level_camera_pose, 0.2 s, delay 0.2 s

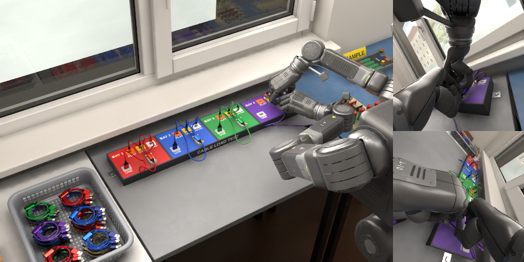R 294 1118 1400, -5 99 9, -91 -1 -42, 0, tips 17 41 104, 20 50 106, 7 45 62, -10 44 56, -22 42 51. L 311 1107 1374, -48 71 51, 67 67 -31, 0, tips 21 -44 80, 17 -48 124, 6 -43 75, -10 -40 66, -22 -39 59. Base. Camera 1160, 0 67 75, 100 0 0
R573780600495599509409499458000t500500500i500500500m500500500r500500500l500500500 L578777594452571551567567469000t500500500i500500500m500500500r500500500l500500500 B500500500

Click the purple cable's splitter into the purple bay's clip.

R574779600496599509409500458000t502502498i500501497m500499505r500498506l501498504 L577777594452572551567567469000i500503499l500499500
